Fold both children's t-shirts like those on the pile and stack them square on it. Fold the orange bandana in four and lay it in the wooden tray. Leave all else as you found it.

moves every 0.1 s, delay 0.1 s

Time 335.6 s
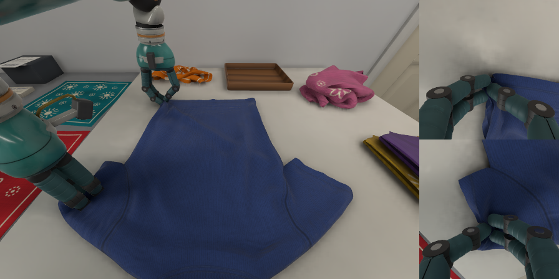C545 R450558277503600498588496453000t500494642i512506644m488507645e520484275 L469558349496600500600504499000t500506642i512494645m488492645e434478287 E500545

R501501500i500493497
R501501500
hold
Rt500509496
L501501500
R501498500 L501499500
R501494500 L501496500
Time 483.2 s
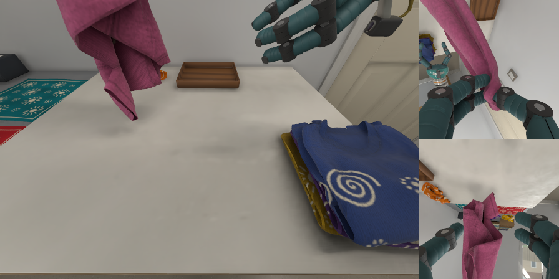C545 R521510309419556515491515401065t500459646i512541647m488541646e625466253 L466427315561561551482448583000t500506643i512493646m488493645e378422240 E500545

hold
hold
hold
hold
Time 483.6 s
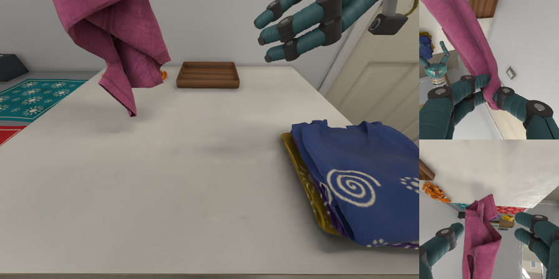C545 R521510309419556516491515402065t500459646i512541647m488541646e625466253 L466426315561560551482447583000t500506643i512493646m488493645e378422240 E500545

hold
R500499501 L500501501
hold
L500500501
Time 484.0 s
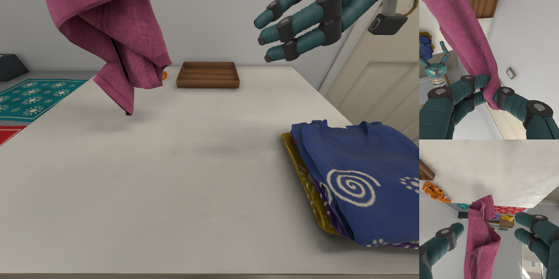C545 R521510309419556516491515402065t500459646i512541647m488541646e625466253 L466426315561560551482447583000t500506643i512493646m488493645e378422240 E500545

hold
hold
E501497
E510479
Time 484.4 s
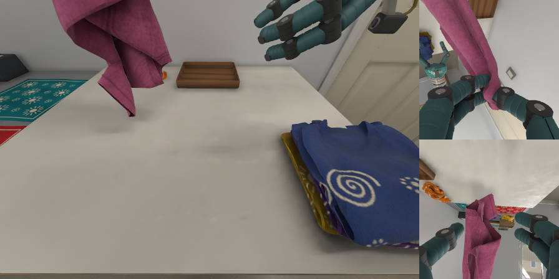C545 R521510309419556516491515402065t500459646i512541647m488541646e625466253 L466426315561560551482447583000t500506643i512493646m488493645e378422240 E500545

E525448
E541416
E552394
E553390
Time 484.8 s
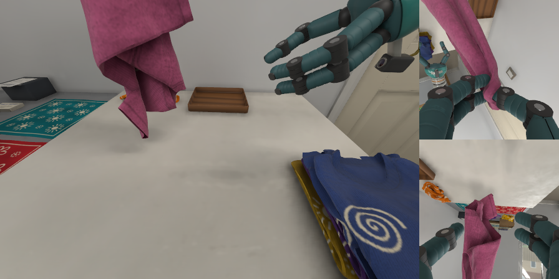C532 R530515305421556525480515403065t500459646i512541647m488541646e627472236 L476432317567560544492447585000t500506643i512493646m488493645e380428252 E507531

E546405
E530437
hold
hold
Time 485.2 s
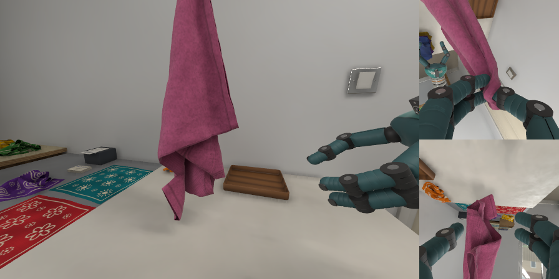C511 R544524298427556538463515408065t500459646i512541647m488541646e627480214 L492441319573560532507447585000t500506643i512493646m488493645e387436272 E517510

hold
hold
hold
hold
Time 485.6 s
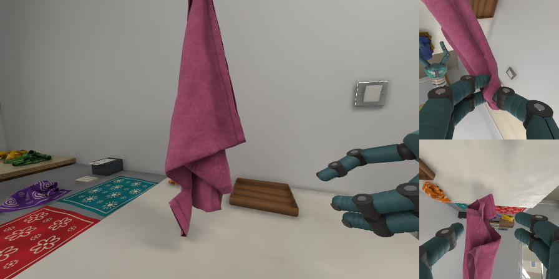C508 R545525297427556540462515409065t500459646i512541647m488541646e627481211 L494442320574560530508447585000t500506643i512493646m488493645e388437275 E518508

hold
hold
hold
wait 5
R500495504499498502500
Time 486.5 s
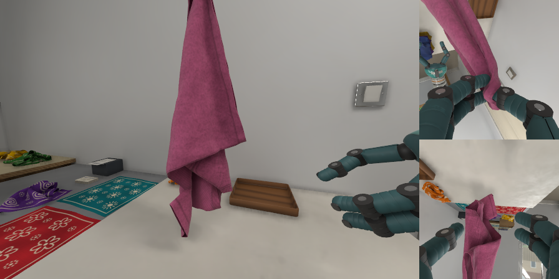C508 R545525297427556540462515409065t500459646i512541647m488541646e627481211 L494442320574560530508447585000t500506643i512493646m488493645e388437275 E518508

R500489509499497505500t500501500
R499487512499496506500i500499500m500499500
R498486514498494507500
R495484516498493508500t500504500i500496500m500496500
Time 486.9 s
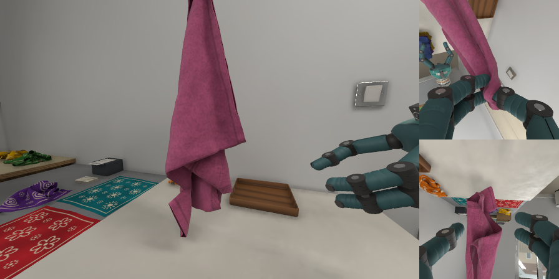C508 R544519302420550533467510406064t500459646i512540647m488540646e625486216 L494442320574560530508447585000t500506643i512493646m488493645e388437275 E518508

R492483518498493509500t500502500i500498500m500498500
R488482519498493510500t500505499i500496500m500496500
R486483520498492510500t500501500i500499500m500499500
R484485520498493508500i500499500
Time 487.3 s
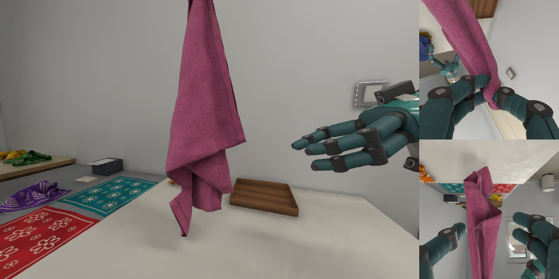C508 R540513309411540524476503403058t500463645i512537647m488538646e621490224 L494442320574560530508447585000t500506643i512493646m488493645e388437275 E518508

R483487520498496505500t500501500
R481489518t500501500i500499500m500499500
R480492516500500501500t500501500m500500501
R481493514t500504500i500497500m500497500
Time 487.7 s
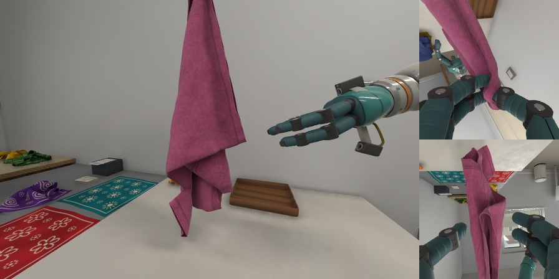C508 R532507317408535518481500402057t500463645i512537647m488537646e613492236 L494442320574560530508447585000t500506643i512493646m488493645e388437275 E518508

R484495512t500501500i500498500m500498500
R490497507t500499500i500499500
Rt500498500
hold
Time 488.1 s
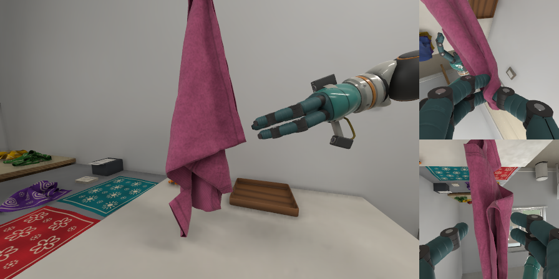C508 R527505321408534518481500402054t500464645i512535647m488535646e608491242 L494442320574560530508447585000t500506643i512493646m488493645e388437275 E518508

hold
hold
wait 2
R501500501
hold
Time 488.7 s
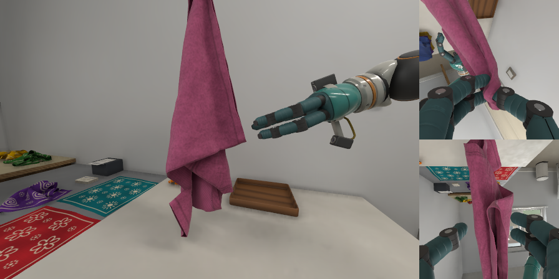C508 R527505321408534518481500402055t500464645i512535647m488535646e608491242 L494442320574560530508447585000t500506643i512493646m488493645e388437275 E518508

hold
hold
R493503500t500502500i500498500m500498500
R486505500t500507499i500495499m500495499
R484506500t500501500i500499500m500499500
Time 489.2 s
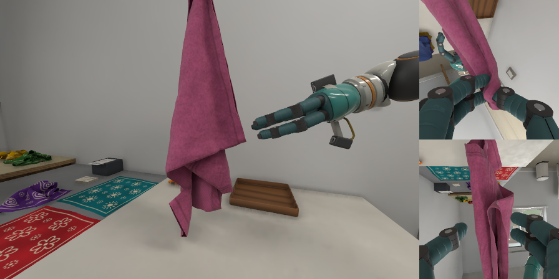C508 R526506321408534518481500402054t500464645i512535647m488535646e608491242 L494442320574560530508447585000t500506643i512493646m488493645e388437275 E518508

R485505500t500506499i500495499m500496499
R486505500t500502501i500497501m500498501
R488504500t500503500i500498500m500498500
R491503500t500507499i500495500m500494500
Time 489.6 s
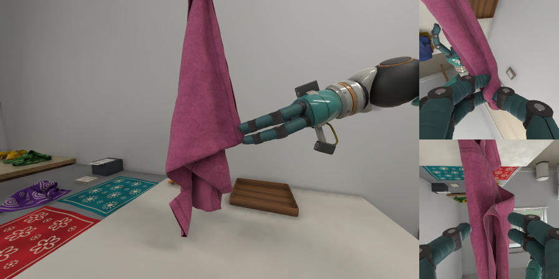C508 R518508321408534518481500402044t500470645i512530646m488531646e605493244 L494442320574560530508447585000t500506643i512493646m488493645e388437275 E518508

R493502500t500501500i500499500m500499500
Rt500506499i500494499m500495499
Rt500499501i500499500m500499500
Rt500503500i500497500m500497500
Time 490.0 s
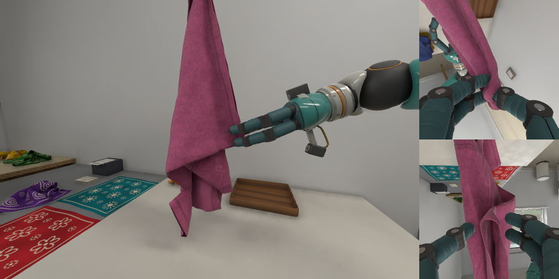C508 R516509322408534518481500402038t500473645i512528646m488528646e604493245 L494442320574560530508447585000t500506643i512493646m488493645e388437275 E518508

R500501500t500500501m500498501
Rt500504499i500497500m500498500
Rt500510497i500493498m500493498
Rt500501500i500499500m500499500
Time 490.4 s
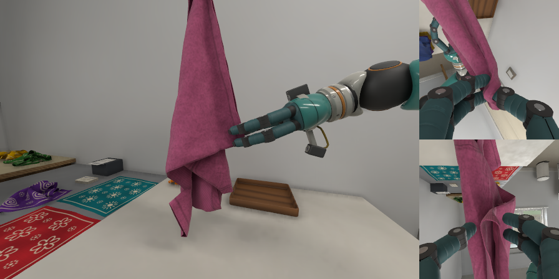C508 R516509322408534518481500402032t500476645i512524646m488525646e604493245 L494442320574560530508447585000t500506643i512493646m488493645e388437275 E518508

Rt500504499i500496499m500496499
Rt500497502i500501501m500501501
Rt500505499i500496499m500496499
Rt500500501i500499501m500499501
Rt500498501i500501501m500500501
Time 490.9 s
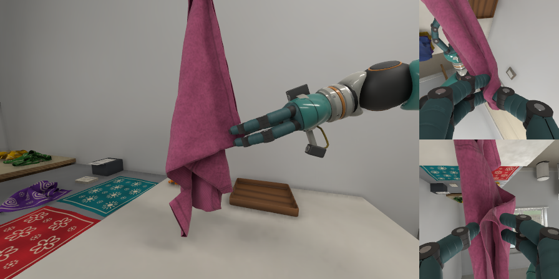C508 R516509322408534518481500402023t500481644i512520645m488521646e604493245 L494442320574560530508447585000t500506643i512493646m488493645e388437275 E518508

Rt500502500i500498500m500498500
Rt500500501i500498501m500498501
Rt500505499i500497499m500496499
Rt500499501i500499501m500499501
Rt500501500i500497500m500497500
Rt500504499i500497499m500497499
